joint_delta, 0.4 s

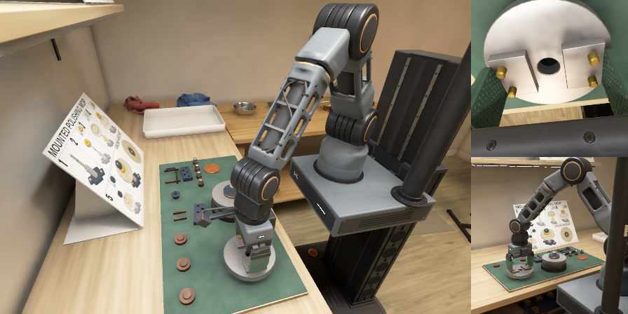R joints -32 31 110 0 40 29, 427 229 62, 0 0 -100, 5 -100 0, 94. Torso joints 532. Base. Camera 552 580 526, -20 -83 -52, -97 22 2

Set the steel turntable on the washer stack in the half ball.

R500499501498498501480 B500500500
